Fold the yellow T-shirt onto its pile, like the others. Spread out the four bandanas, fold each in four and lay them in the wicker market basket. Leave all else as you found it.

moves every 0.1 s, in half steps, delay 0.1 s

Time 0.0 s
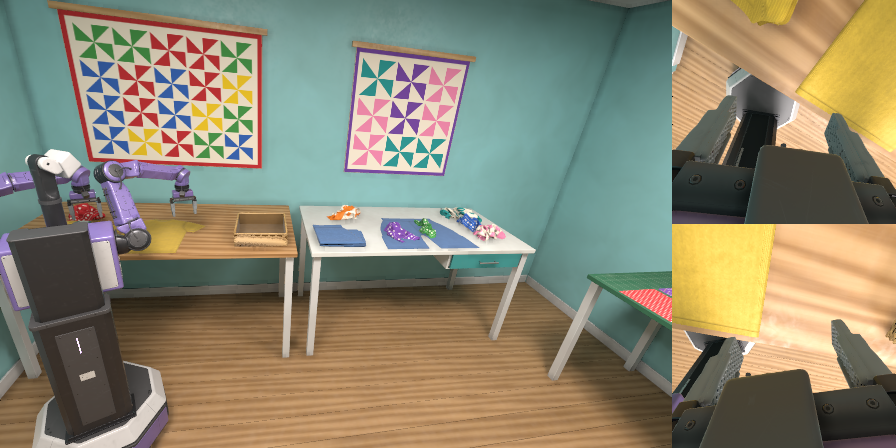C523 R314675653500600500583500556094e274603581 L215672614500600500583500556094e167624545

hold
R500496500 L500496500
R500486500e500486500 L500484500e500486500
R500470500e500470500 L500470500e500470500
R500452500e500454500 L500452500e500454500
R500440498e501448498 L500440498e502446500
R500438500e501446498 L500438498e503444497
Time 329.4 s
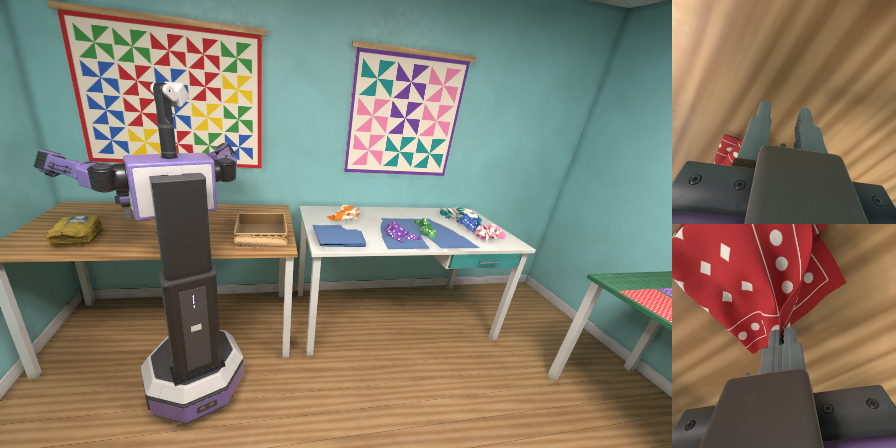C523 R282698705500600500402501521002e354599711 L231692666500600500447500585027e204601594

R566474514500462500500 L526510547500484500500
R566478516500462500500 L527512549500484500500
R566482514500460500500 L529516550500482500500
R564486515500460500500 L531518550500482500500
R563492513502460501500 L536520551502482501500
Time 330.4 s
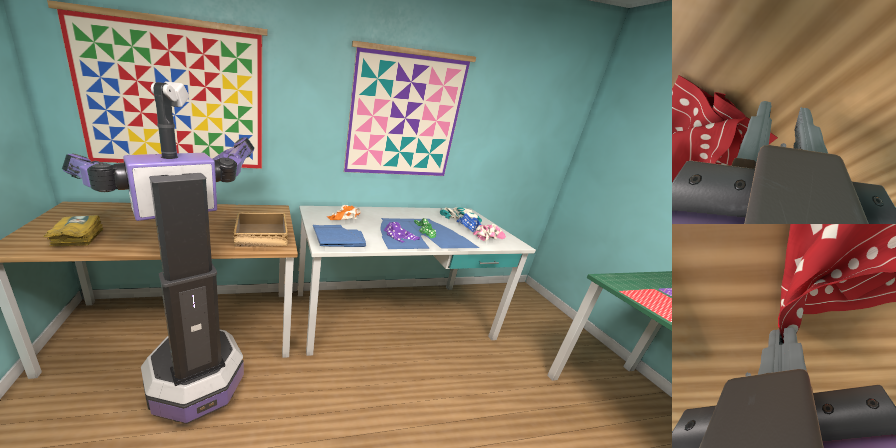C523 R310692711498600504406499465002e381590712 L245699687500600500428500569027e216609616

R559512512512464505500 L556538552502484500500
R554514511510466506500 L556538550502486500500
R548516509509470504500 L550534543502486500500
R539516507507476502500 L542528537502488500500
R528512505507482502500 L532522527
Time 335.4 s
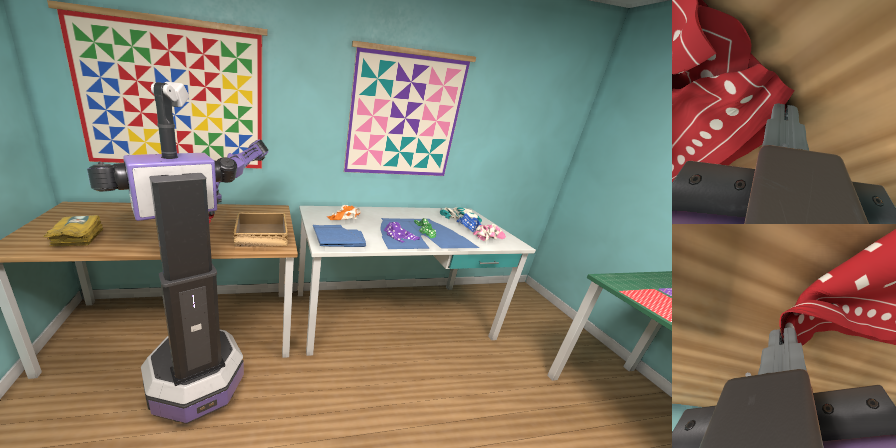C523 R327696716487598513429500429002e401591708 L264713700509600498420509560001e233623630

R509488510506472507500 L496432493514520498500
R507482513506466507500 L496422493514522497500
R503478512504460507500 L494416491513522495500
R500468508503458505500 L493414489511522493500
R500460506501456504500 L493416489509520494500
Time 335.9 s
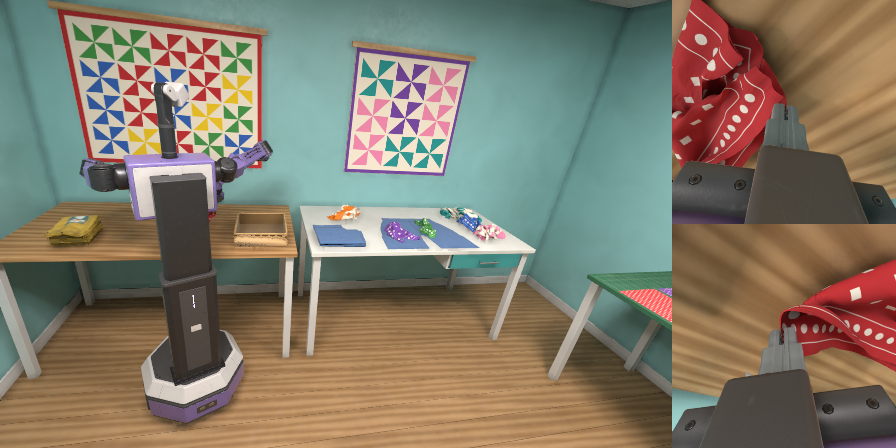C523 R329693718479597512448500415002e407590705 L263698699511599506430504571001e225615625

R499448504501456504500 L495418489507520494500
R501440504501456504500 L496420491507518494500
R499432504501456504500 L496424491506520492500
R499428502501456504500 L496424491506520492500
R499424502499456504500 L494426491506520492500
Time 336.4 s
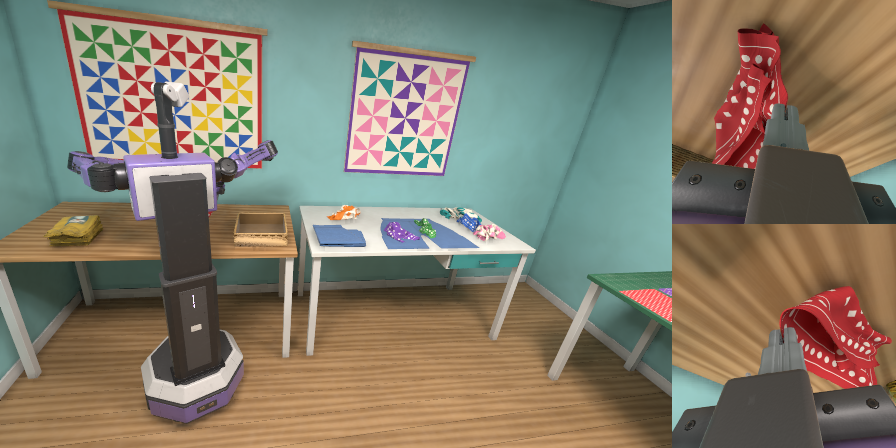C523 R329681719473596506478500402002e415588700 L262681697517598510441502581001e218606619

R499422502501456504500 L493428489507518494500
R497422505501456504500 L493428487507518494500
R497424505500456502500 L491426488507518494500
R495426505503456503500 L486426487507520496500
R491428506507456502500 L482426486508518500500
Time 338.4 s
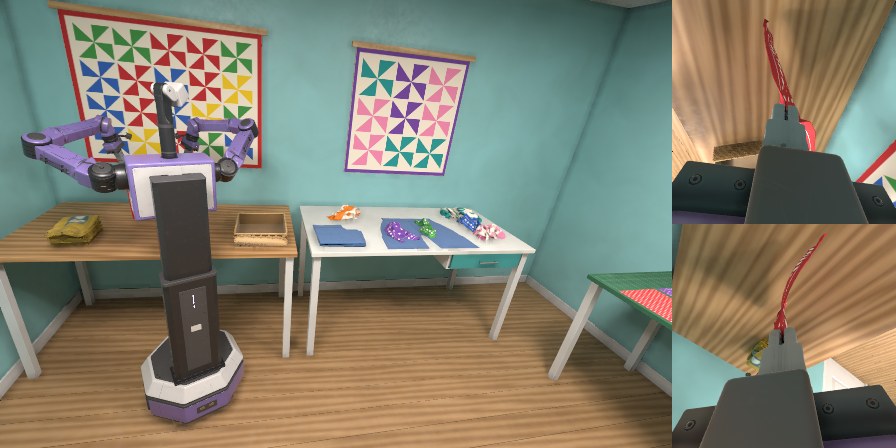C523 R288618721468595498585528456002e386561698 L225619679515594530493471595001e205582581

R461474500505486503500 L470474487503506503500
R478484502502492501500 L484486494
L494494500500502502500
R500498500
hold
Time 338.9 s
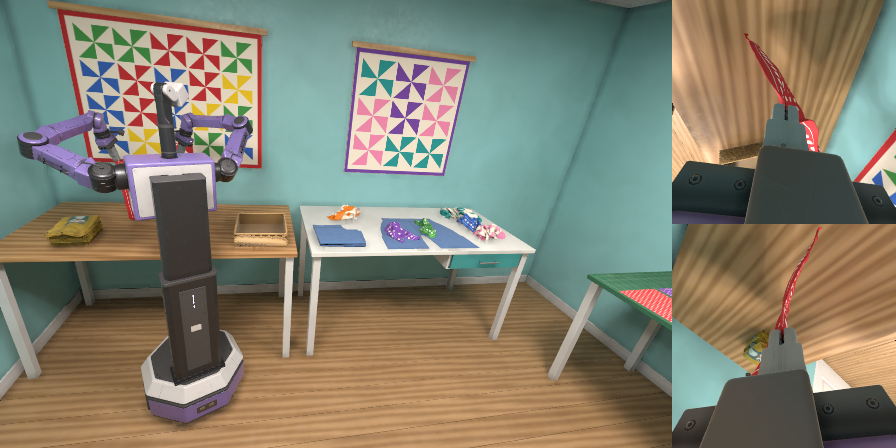C523 R283614721467594498588530462002e381560698 L221615678514594531496470595001e205581579

hold
hold
hold
hold
hold
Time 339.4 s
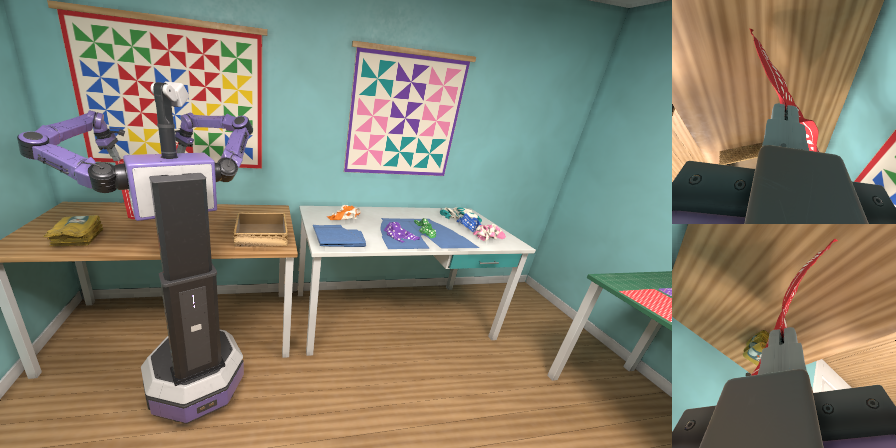C523 R283614721467594498587530462002e382560698 L221615678514594531496470595001e205581579

hold
hold
hold
hold
hold
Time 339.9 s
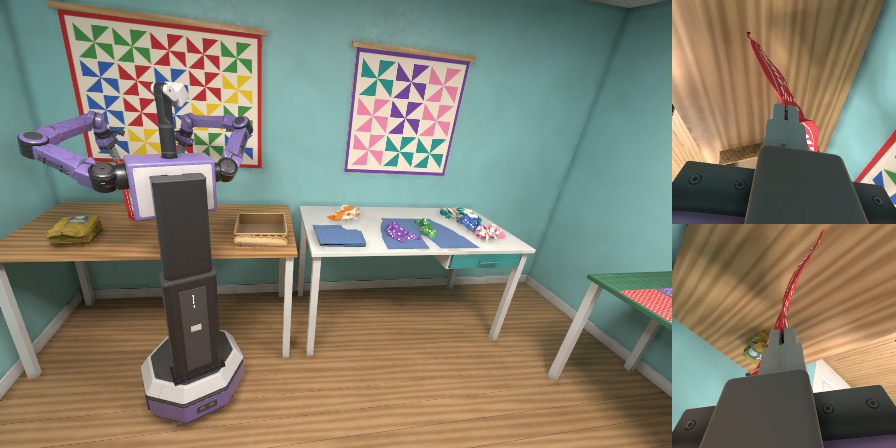C523 R283614721467594498587530462002e382560698 L221615678514594531496470595001e205581579

hold
hold
hold
hold
hold
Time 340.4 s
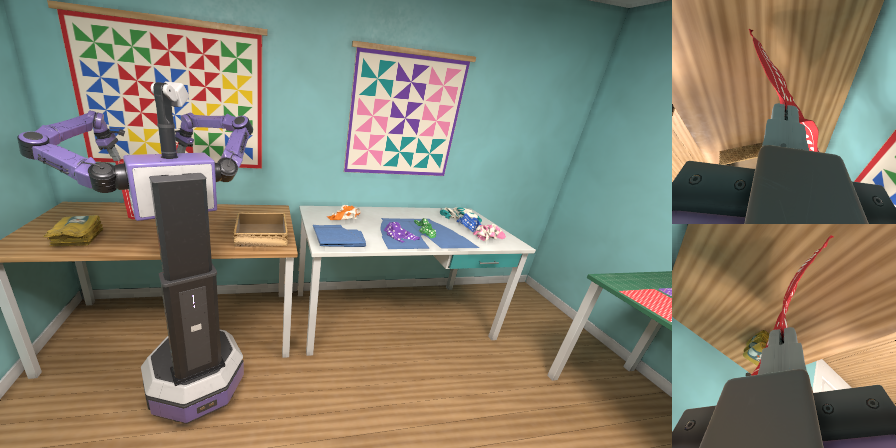C523 R283614721467594498587530462002e382560698 L221615678514594531496470595001e205581579

hold
hold
hold
hold
B500500496
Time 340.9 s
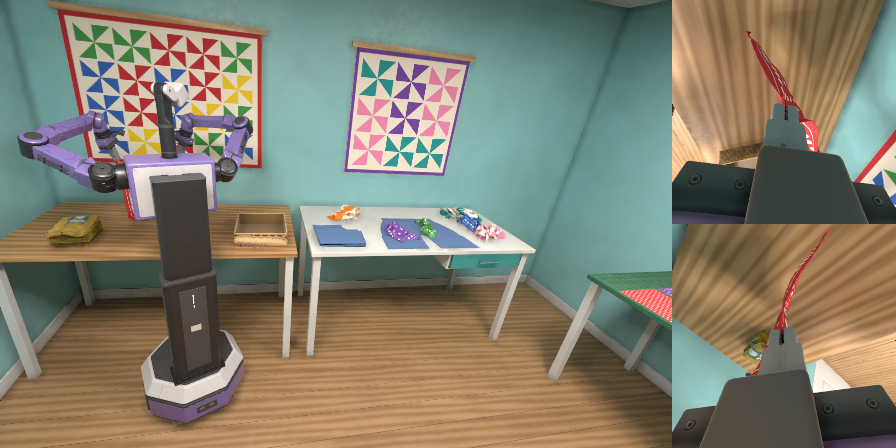C523 R283614721467594498587530462002e382560698 L221615678514594531496470595001e205581579

B500500485
L500498500 B500500468
R505500503 B500500451
L505498505 B500500438
B500500431
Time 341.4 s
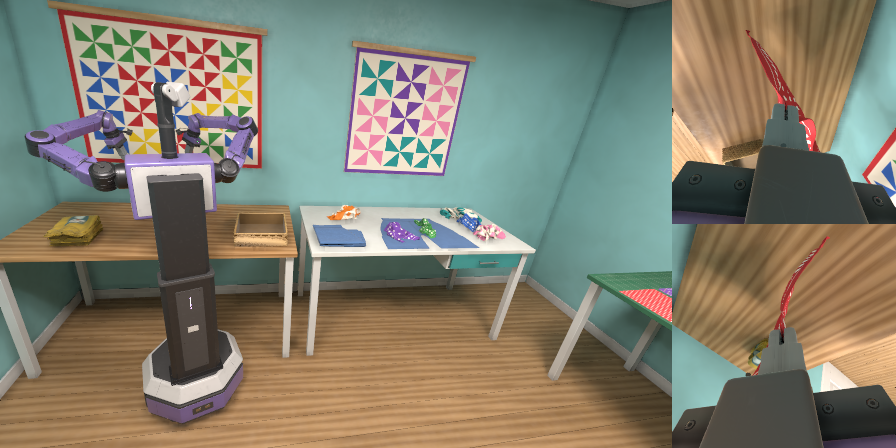C523 R296614726467594502583530453002e390560694 L230615689517594529506469595001e205581589

R504500501 B500500428
L502500500 B500500429
B500500434
B500500445
B500500459
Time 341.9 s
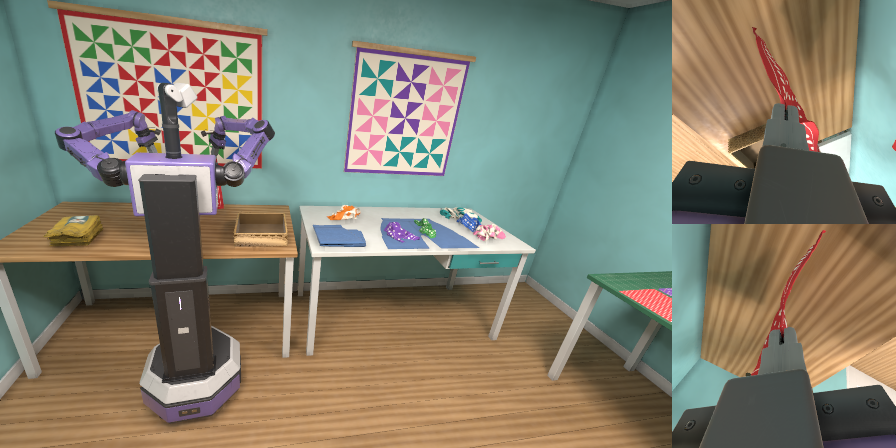C523 R333614731468594510568530433002e417560674 L260615713524594524531470590001e210581627

L497500497 B500500476
R496498499 B498500491
R493498498 L493500496 B488500500
B473500501
L498496492502500500500 B457500500
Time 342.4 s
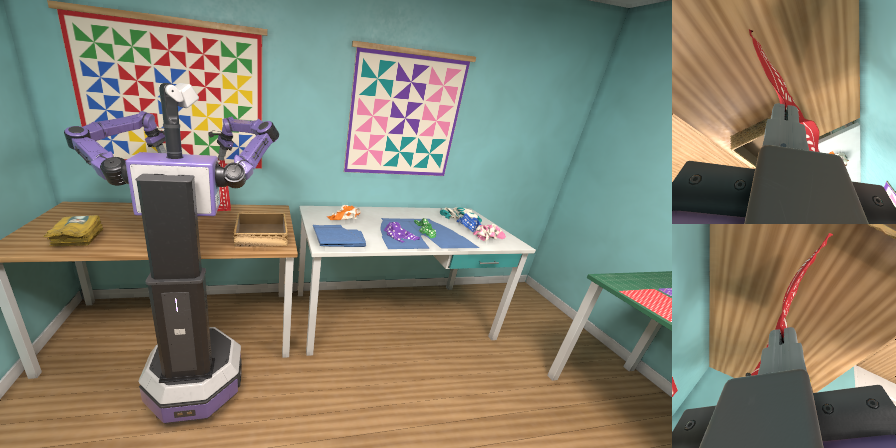C523 R339615730469594511565530430002e420560669 L265616714525594522535470589001e211581630

R504492484 L504490484 B446500500
B441500500
B442500500
B448500500
B459500500
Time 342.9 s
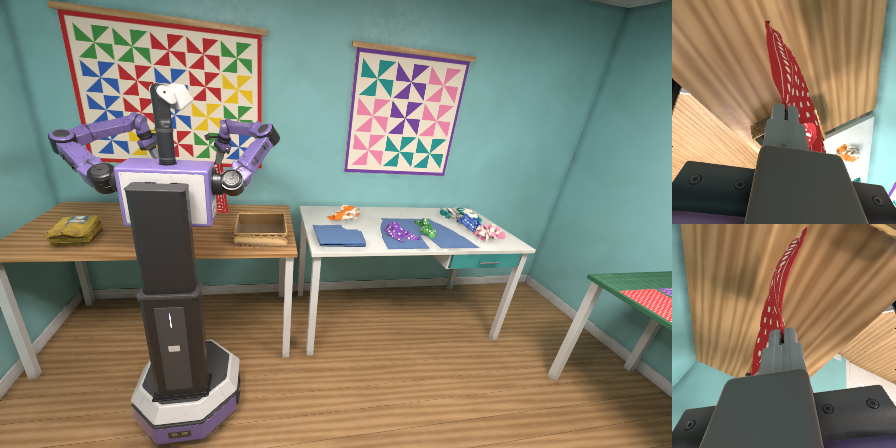C523 R345614697469594512565531430002e426560638 L272614682525594524534469588001e217581599

B474500500
hold
hold
hold
hold
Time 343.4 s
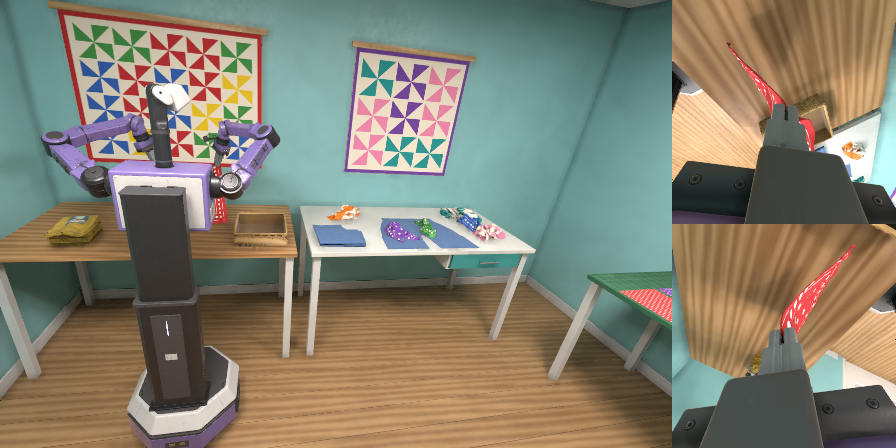C523 R346614692469594512565530430002e427560631 L273615677525594523534469589001e218581592

hold
hold
hold
hold
hold
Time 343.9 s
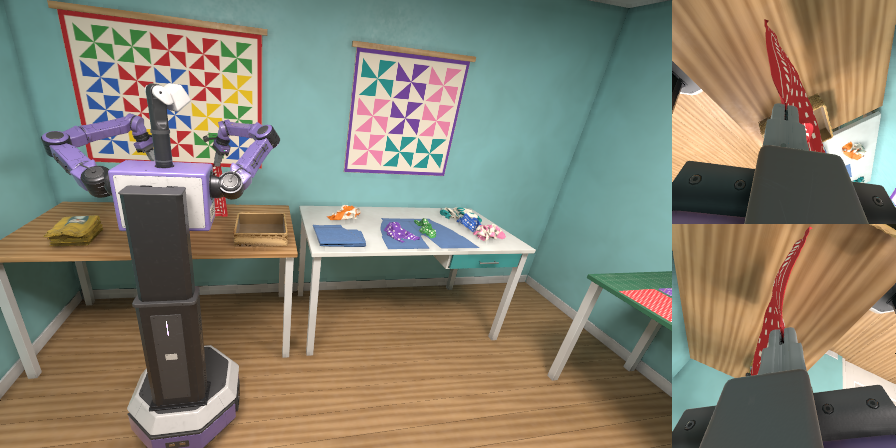C523 R346614692469594512565530430002e427560631 L272615676525594523534469589001e218581593

hold
hold
hold
R496498507502498500500 L494498508502502501500
R488500519504496499500 L485500520502504501500
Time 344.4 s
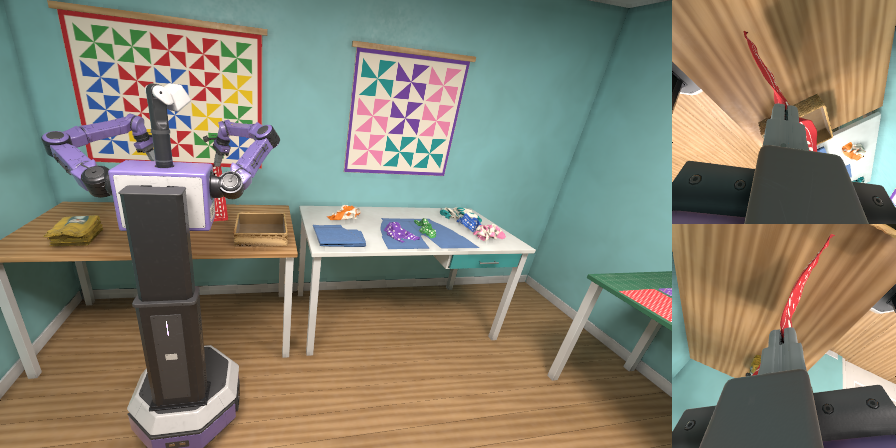C523 R346614692469594512565530430002e427560631 L272615677525594523534469589001e218581593

R479502538506494499500 L474502537505506503500
R472504551506494500500 L465504550505508503500
R465504567510490499500 L457504567510510506500
R462506578512488499500 L450506579510512508500
R462510586516484498500 L450508587512514507500
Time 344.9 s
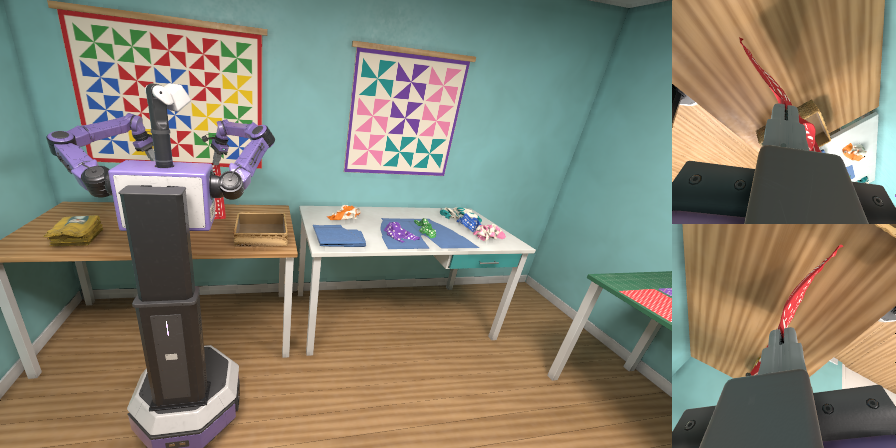C523 R341615702469594515569533435002e421562636 L266616687524594526540466585001e220581596

R463516590516484500500 L453512590514516507500
R470524592516484500500 L460520593514516507500
R476530591515488500500 L467528591514512507500
R482540577511492501500 L478538576509508504500
R488546559 L486544557
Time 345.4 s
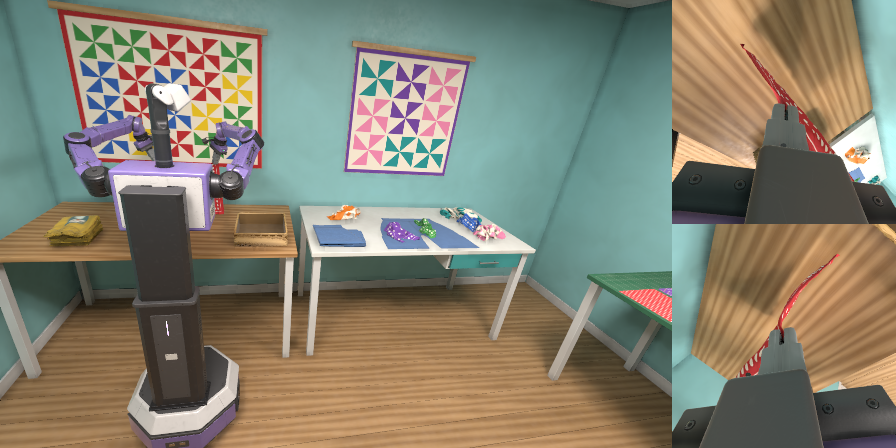C523 R334619721468592521576538447002e407569645 L256620707523592531551461577001e228583607

R494542541 L491540539
R496532526502500501500 L494532526504500501500
R500516515 L497518513
hold
hold
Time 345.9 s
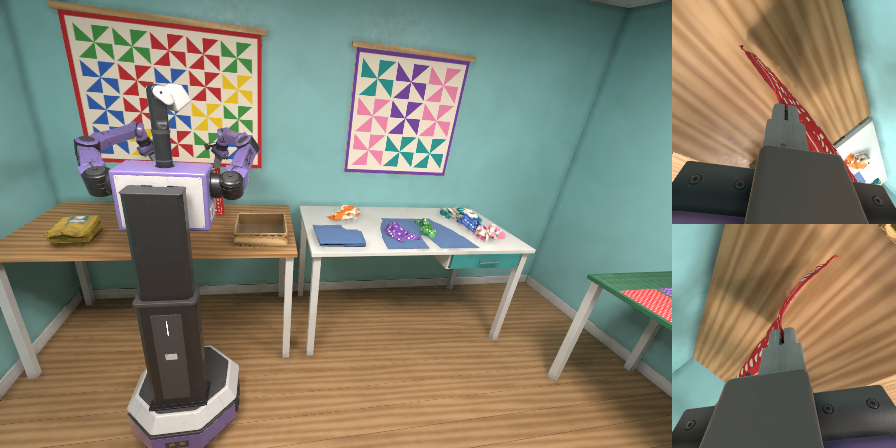C523 R333627729467592522576540449002e400577649 L255627714523591533552460576001e233587613

hold
hold
hold
hold
hold
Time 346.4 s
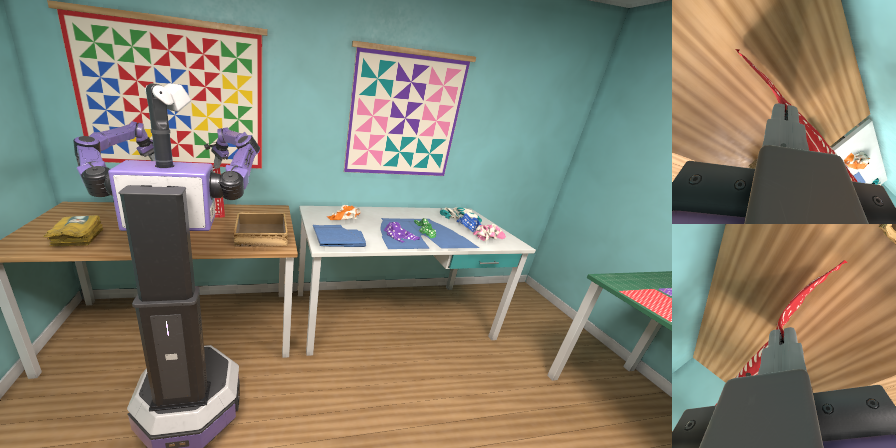C523 R333627729467592522576540449002e400577649 L255627714523591534551459576001e233587613

hold
hold
hold
hold
hold
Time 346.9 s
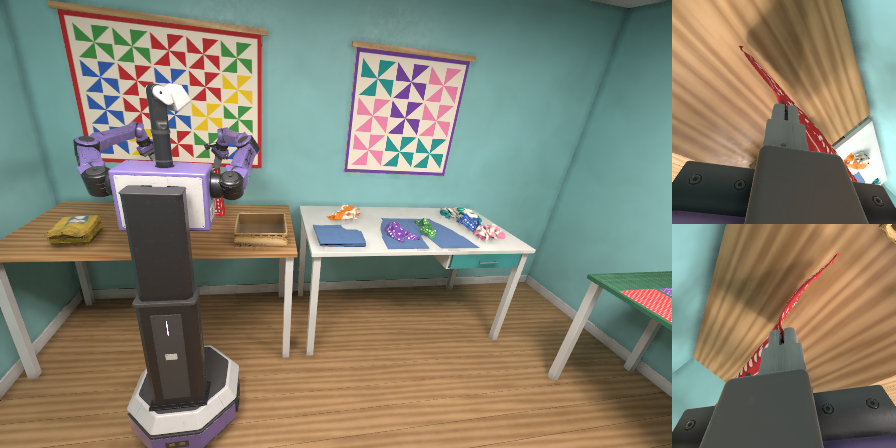C523 R333627729467592522576540449002e400577649 L255627714523591534551459576001e233587613

hold
hold
hold
hold
hold
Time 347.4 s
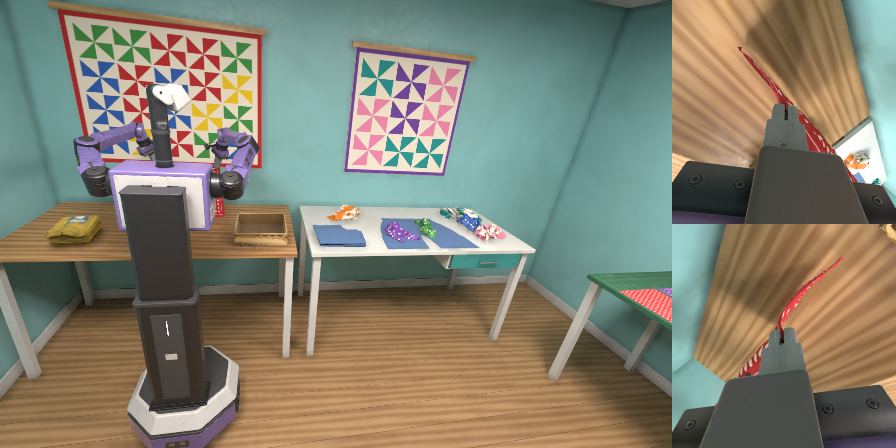C523 R333627729467592522576540449002e400577649 L255627714523591534551459576001e233587613

hold
hold
hold
hold
hold
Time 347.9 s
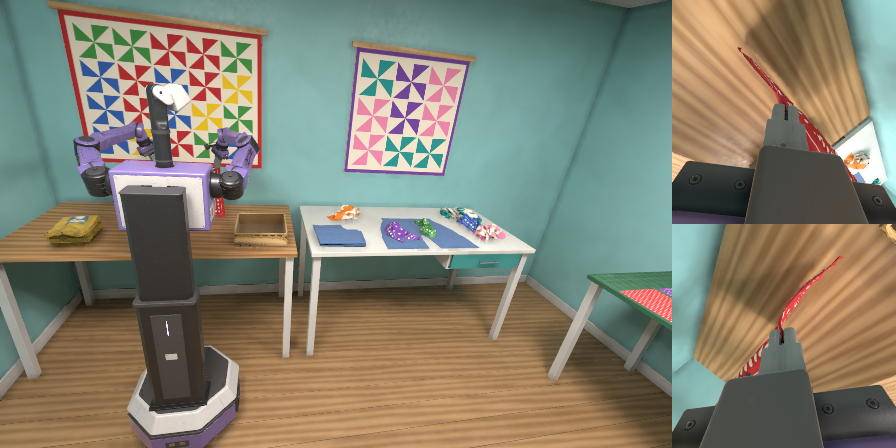C523 R333627729467592522576540449002e400577649 L255627714523591534551459576001e233587613

hold
hold
hold
hold
hold
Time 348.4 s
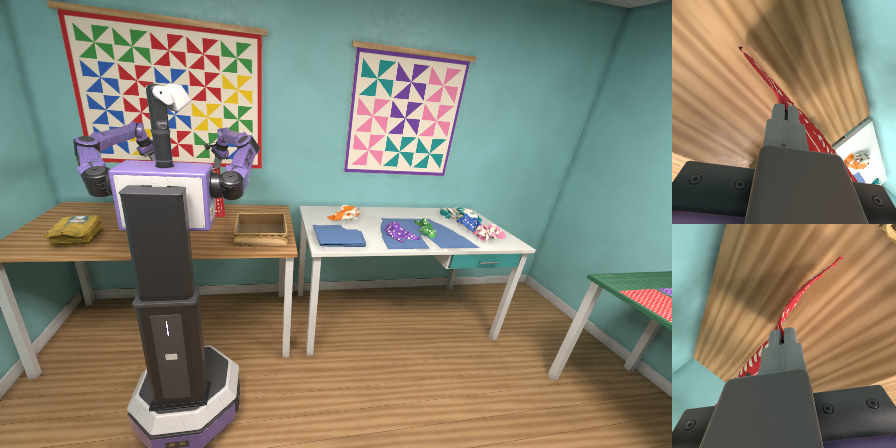C523 R333627729467592522576540449002e400577649 L255627714523591534551459576001e233587613

hold
hold
hold
R502500500 L498500499
R506502499 L496502499
R508502500 L493502498
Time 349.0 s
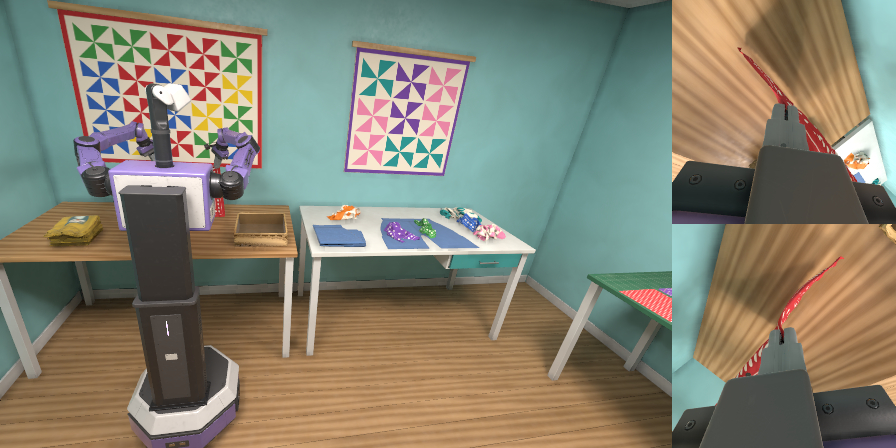C523 R333627729467592522576540449002e400577649 L255627714523591534551459576001e233587613

R508502500 L493502498
R508502500 L493502496
R510502499 L493502496
R510502499 L491502496
R498498500 L502498501
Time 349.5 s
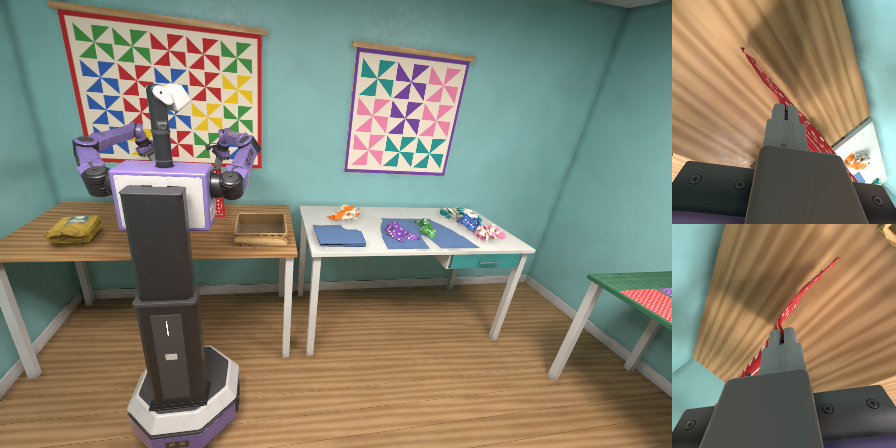C523 R334628729466591522576540449003e402577649 L253628713523591534551459575001e232588612

hold
hold
hold
hold
L500498498500500500500
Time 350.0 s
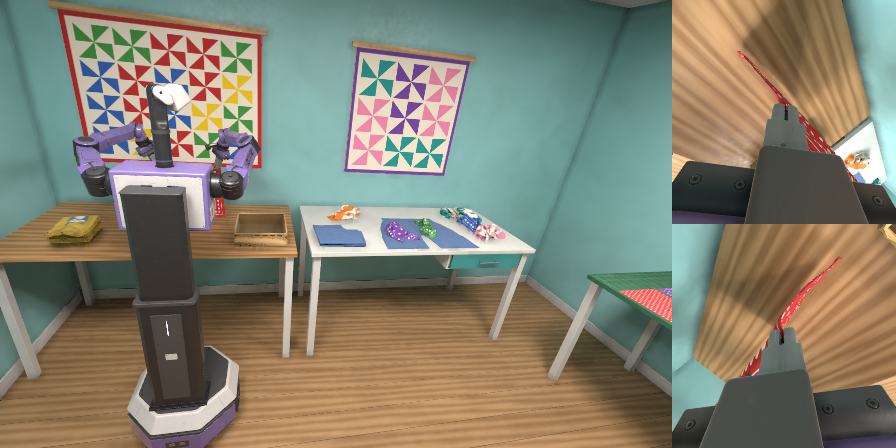C523 R334628729466592522576540449002e402577649 L254628714523591534551459576001e232587612

hold
hold
hold
hold
hold
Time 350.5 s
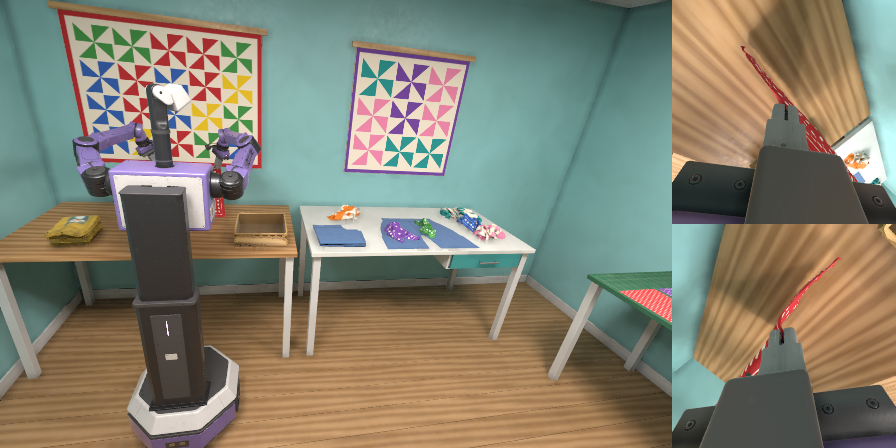C523 R334627729466592522576540449002e402577649 L254627714523591534551459576001e232587612

L500500500
hold
hold
hold
hold
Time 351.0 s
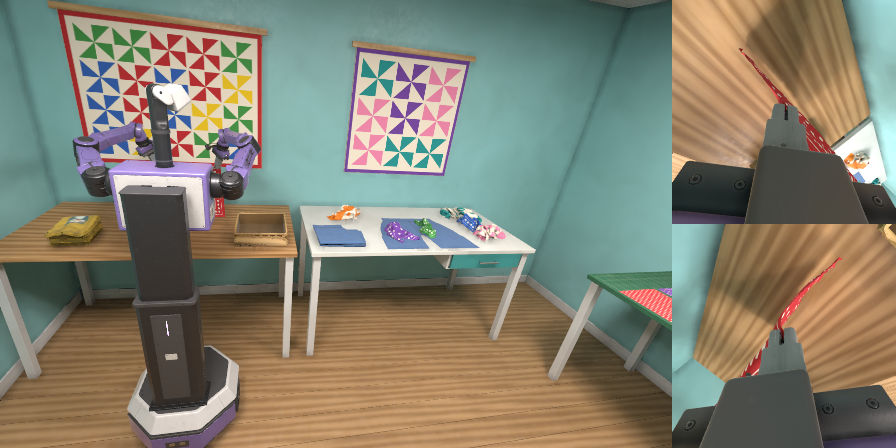C523 R334627729466592522576540449002e402577649 L254628714523591534551459576001e232587612

hold
hold
hold
hold
hold
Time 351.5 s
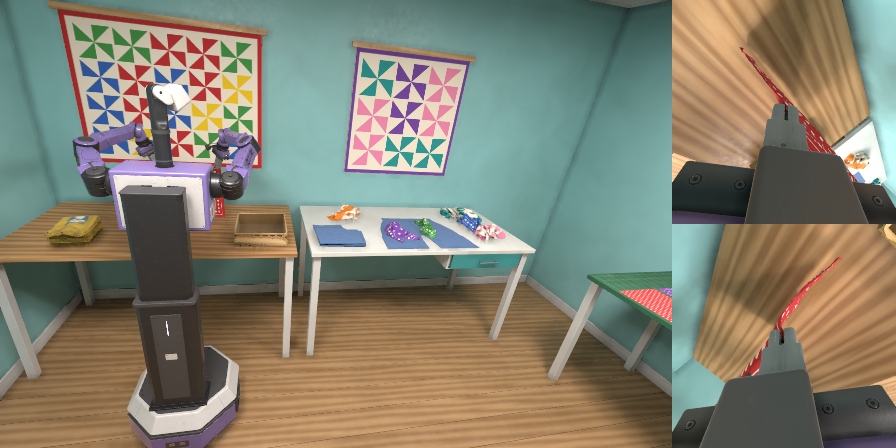C523 R334627729466592522576540449002e402577649 L254628714523591533551459576001e232587612

hold
hold
R501508496502500501500 L501510496
R501520489 L502522491
R502538483 L504538483500498500500
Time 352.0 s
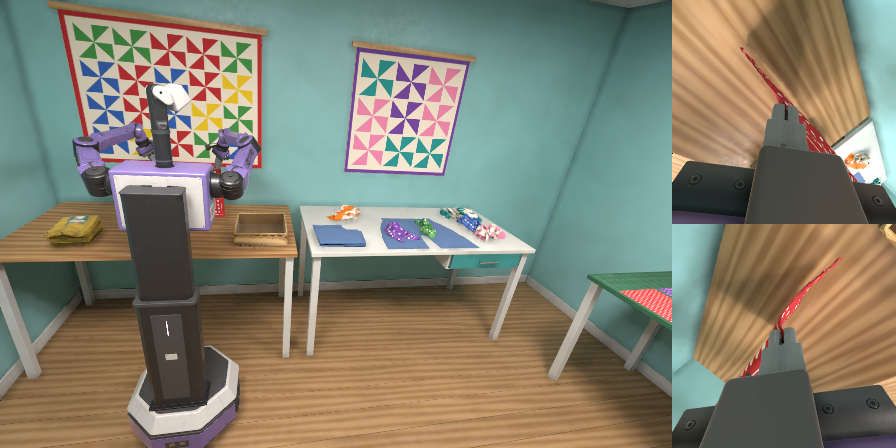C523 R334629729466591523576541449002e403577649 L254629713523591533551459576001e231588612

R504550474 L506548476
R506564466 L510562465
R507572455 L511572454
R509576446 L513576445
R511574439500500502500 L511574439501500498500
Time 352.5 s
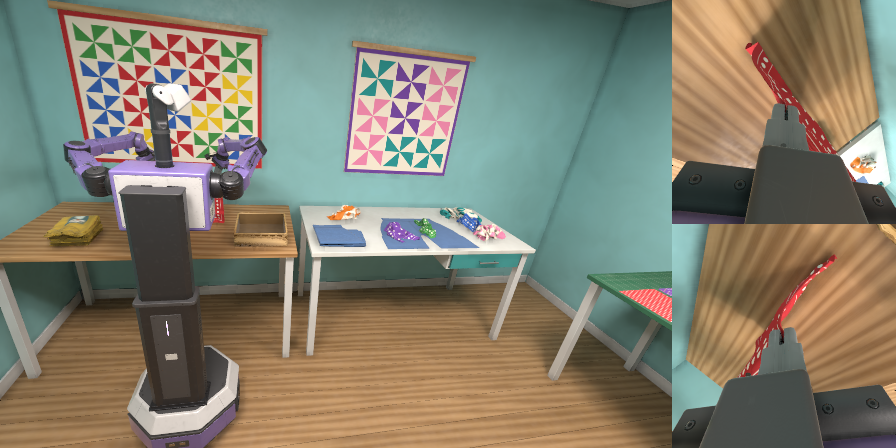C523 R335641722466591524576541449002e409578649 L255641707523591534551459576001e225592607

R512572435 L512572435
R514568433500500502500 L514568433
R515566430e534494487 L515566430
R513564429500500502500 L515564430502502500500
R515564428 L515562428
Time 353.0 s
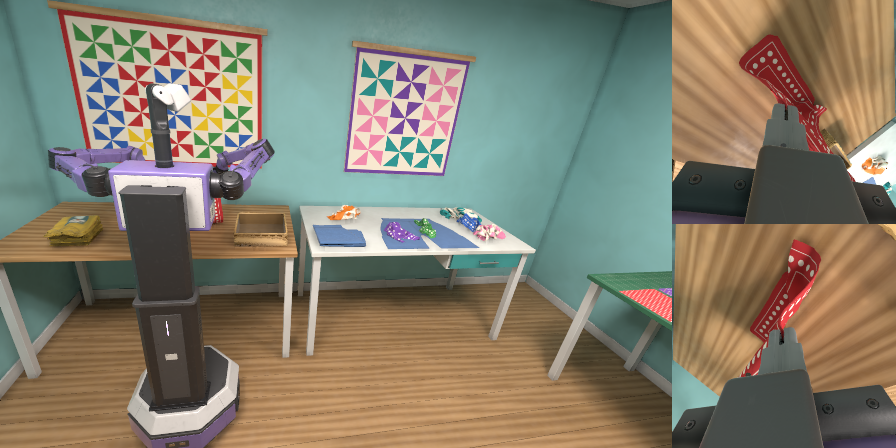C523 R338658706465590524575543449002e420578646 L259658691523591535550458576001e215598594

R515564428 L514562426
R515562428500500502500 L514562426500500498500
R514562426 L514562426
R514562426 L514562426501500498500
R512562427 L515562428
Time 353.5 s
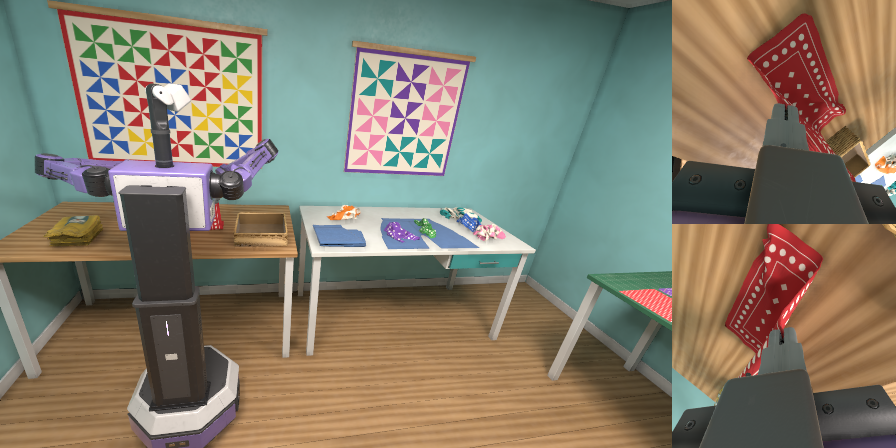C523 R341672690464590525574544449002e424578644 L262672675524590536550457575001e209603583

R513564429 L515564428
R513566431500500500500 L515566430
R514568433 L514568433
R514570433 L514568434
R512570433 L514568434
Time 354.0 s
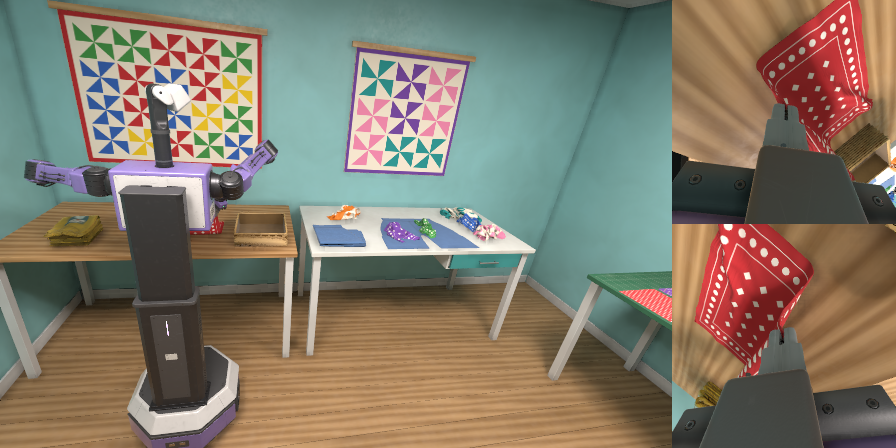C523 R343685676464590525574544450002e423579645 L265685661525590536550456575001e207606576

R512570433 L514568433
R512568433 L514568433
R514568433 L513568431
R513566431 L515566430
R513562431 L515562428
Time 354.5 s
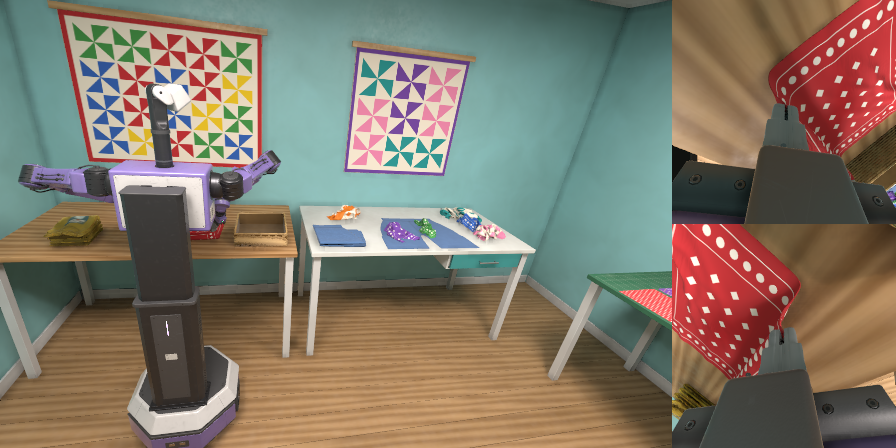C523 R346702660464590525574544449002e427595648 L268702644525590536550456575001e206611569

R514558426 L516558424
R516552424 L515554422
R516544424502500501500 L516544424
R513534431 L515534430501500498500
R511524439503500503500e518546489 L513522439503500497500
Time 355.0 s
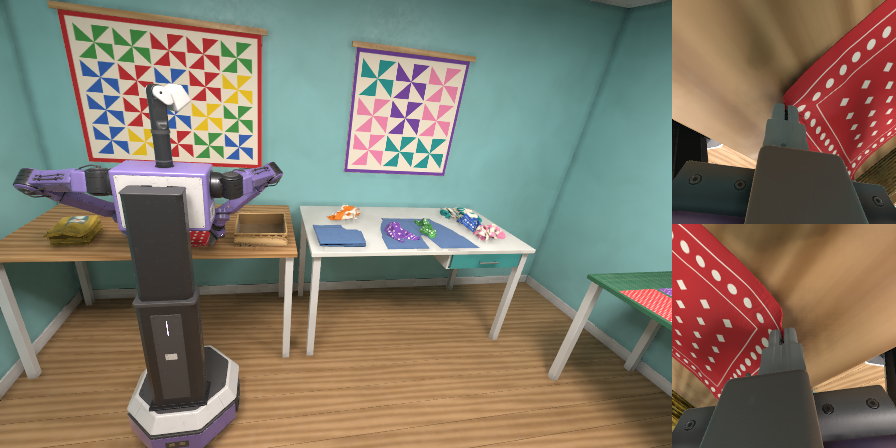C523 R349713645463590525574545450002e429606648 L271712629525590536550456575001e206614565

R510516450503500503500e517540487 L510516448503500497500
R508510459503500503500 L509510461
R505508470 L505508472502500500500
R504504483500500502500 L504504484502500500500
hold
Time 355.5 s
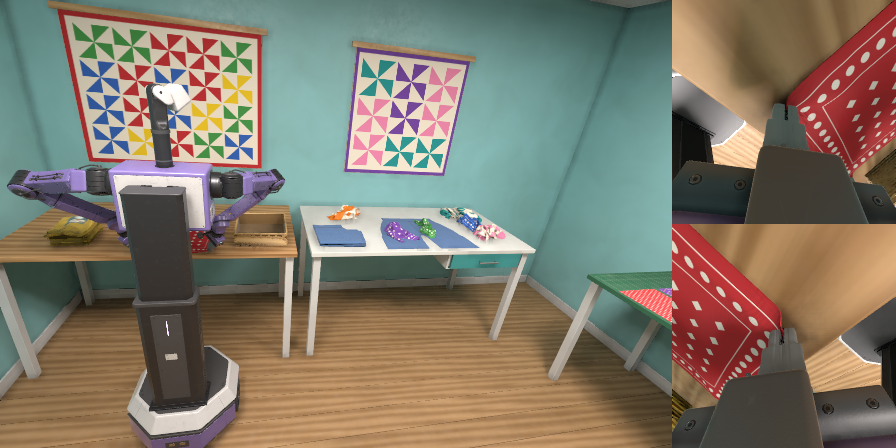C523 R351716635462588527573547450002e432614646 L273715620526589538549454574001e206615559

L500500498
hold
hold
R499492502498500499500 L499492504498498500500
R498482507493502498500 L498484509494498500500
R497470511488504495500 L498472515490494501500
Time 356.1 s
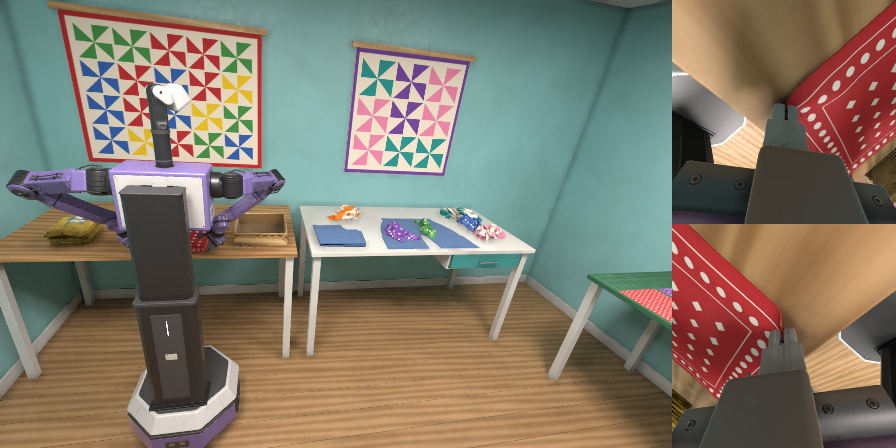C523 R351715635461588526573547450002e433615646 L273715619526589538549454574001e206615558

R498460517484508494500 L497464519484492500500
R496450524478512493500 L494454526479488497500e501494506
R496444532472518495500 L494446533471484493500
R493442537466522496500 L493442539468478489500
R493442539464524497500 L494442543468476489500
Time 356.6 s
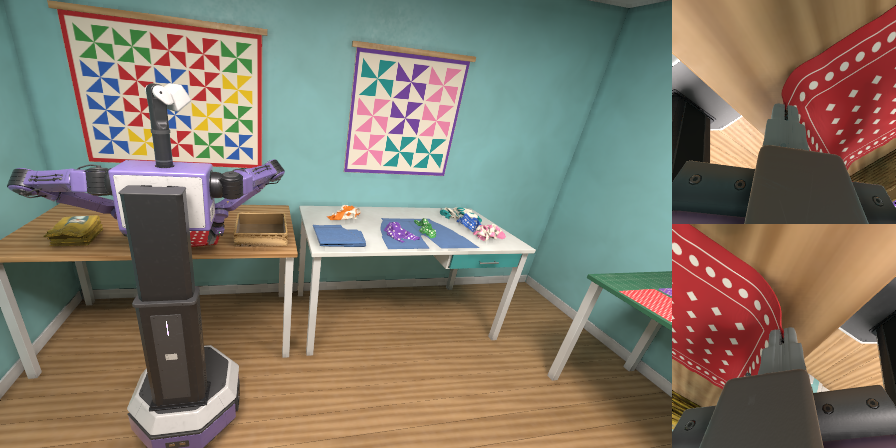C523 R350705640467593515570535437002e432603647 L272705625525593526541465584001e205613559

R491444539465526499500e504442491 L494444543468474488500
R493446537468528502500e511456487 L494446541470474487500
R492448535468530502500e515474486 L491448539471472485500
R494450533468528502500 L493450539471472485500
R494458533468528502500 L493458537471472485500
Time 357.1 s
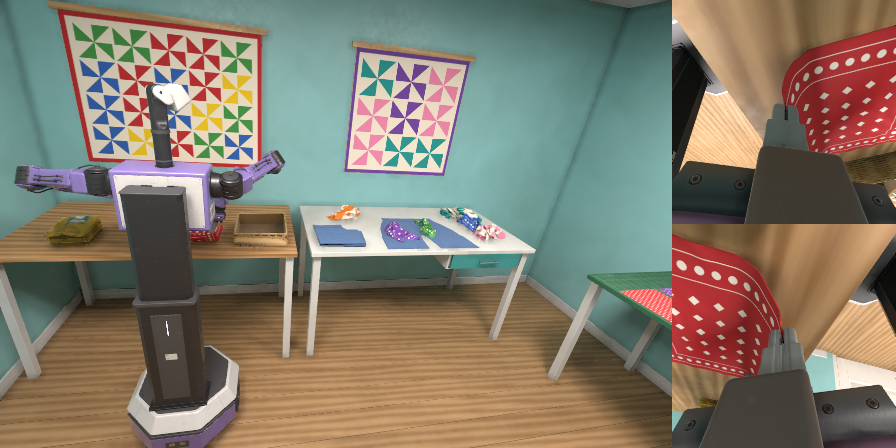C523 R349692649468595496553515417002e433590644 L270692635532594509517485597001e206610567

R494466533468528502500 L495466536470474487500
R493476531467528500500 L493474537470474489500
R495480530467526498500 L494480534468474489500
R496486524471522499500 L495486530473478490500
R496492517477516500500 L497492521480484493500
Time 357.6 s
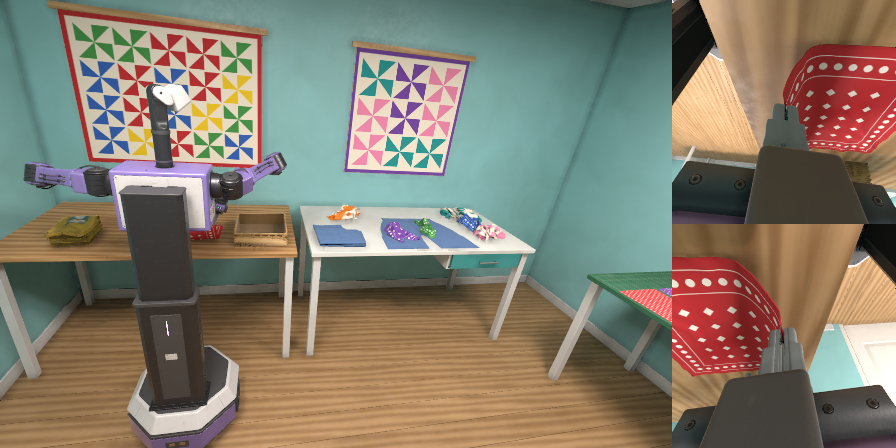C523 R347686656465592480535493407002e435593644 L269686643540591494497507600001e207609577

L497496513489492497500
R500500502494504500500 L499498504496496499500
R500498500 L500500500
hold
hold
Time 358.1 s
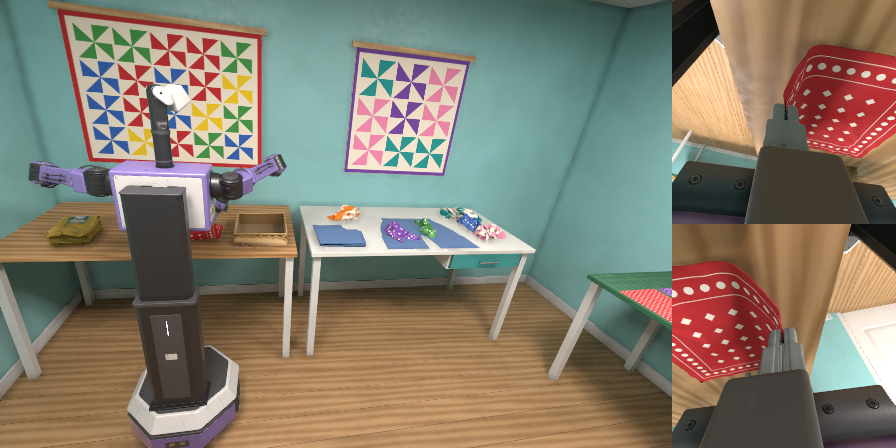C523 R347686657464590476531487406002e434594644 L269686644542590491494512599001e208609579

hold
hold
B507500500
B521500500
B537500500
R499506511 B549500500
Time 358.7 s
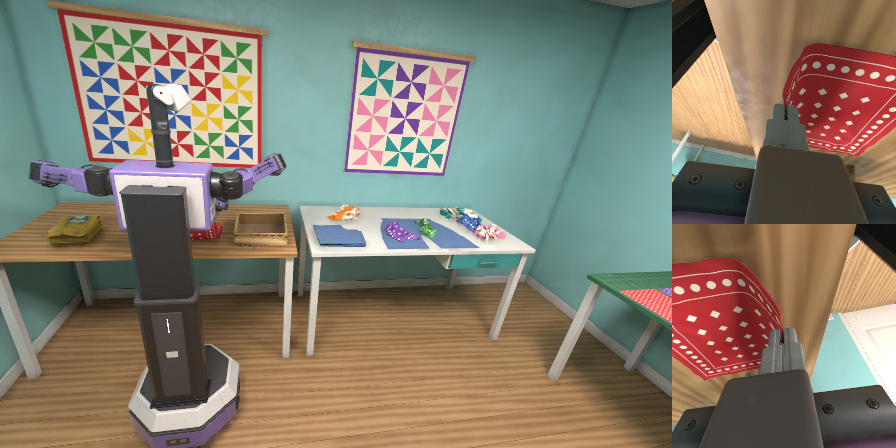C523 R346685661464590477531488406002e434594648 L268685648542590492494511599001e207609582

B554500501
B552500501
B543500501
B529500500
B513500500
